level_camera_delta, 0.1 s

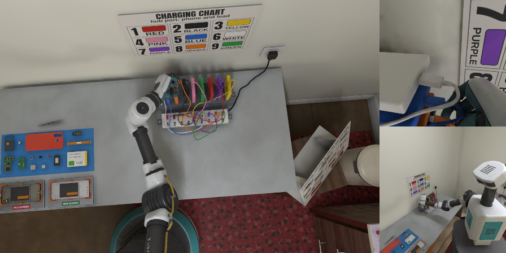R -50 1090 346, 77 62 14, -9 -11 99, 0, tips 16 35 106, 19 57 107, 6 45 63, -10 43 56, -22 42 51. Base. Camera 2091, -1 99 17, 100 1 0

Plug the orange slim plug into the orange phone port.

R499501501500500500499t502512494i502489493m500500501r500499500l501499501 B500500500
